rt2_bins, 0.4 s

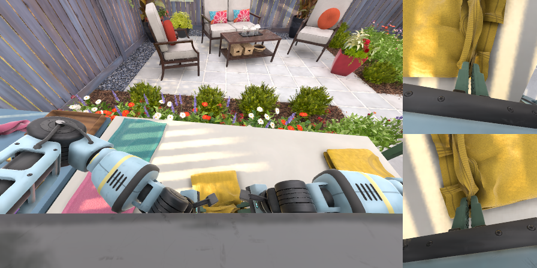R 255 -142 817, 5 38 -92, 99 6 8, 6. L 241 -4 819, 8 -38 -92, -100 -4 -7, 6. Base. Head 0 52. Camera 162 0 1361, 62 0 -78, 0 -100 0

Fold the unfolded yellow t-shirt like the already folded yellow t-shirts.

0 124 128 125 129 139 128 194 124 128 125 128 138 128 195 128 128 128 128 128
